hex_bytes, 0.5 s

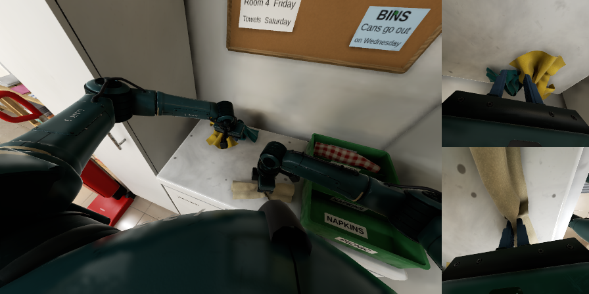R 153 552 270, 1 100 0, -13 0 -99, 8. L 50 489 485, 18 91 38, -90 1 43, 35. Base. Camera 582, 0 75 66, 100 0 0

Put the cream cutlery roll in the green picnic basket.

8127E56F67FE7F7835F2C800800800800800800AD8800800800
